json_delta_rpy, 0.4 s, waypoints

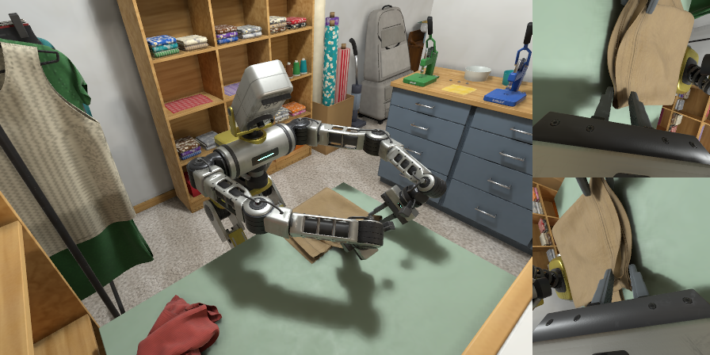R 478 36 814, -52 34 -79, 84 1 -55, 28. L 469 183 815, -53 -35 -77, -82 -2 57, 28. Base. Camera 869 -518 1523, -68 46 -57, 60 80 -7

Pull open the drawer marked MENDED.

{"right": {"position": {"x": 19.8, "y": -1.3, "z": 3.4}, "rotation": {"roll": 0.0, "pitch": -7.9, "yaw": 0.0}, "grip": 0.28}, "left": {"position": {"x": 20.2, "y": 1.1, "z": 3.1}, "rotation": {"roll": -0.1, "pitch": -7.0, "yaw": -0.3}, "grip": 0.27}, "base": {"forward": 0.1, "left": 0.0, "turn_left": 0.0}}
